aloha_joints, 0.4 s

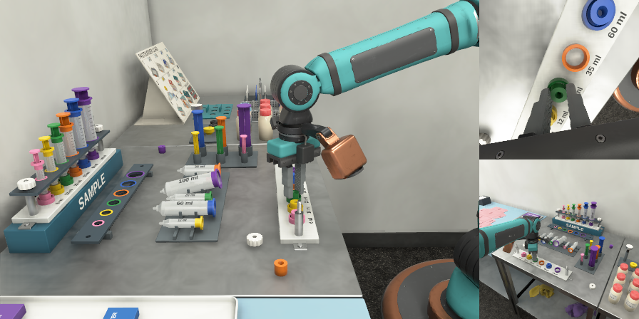R joints 11 -6 113 0 73 -116, 574 -99 37, 0 0 -100, -96 -26 0, 21. Camera 941 641 430, -29 -88 -36, -94 33 -4
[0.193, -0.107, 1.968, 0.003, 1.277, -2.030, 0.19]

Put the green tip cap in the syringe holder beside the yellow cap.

[0.193, -0.107, 1.968, 0.004, 1.278, -2.031, 0.32]
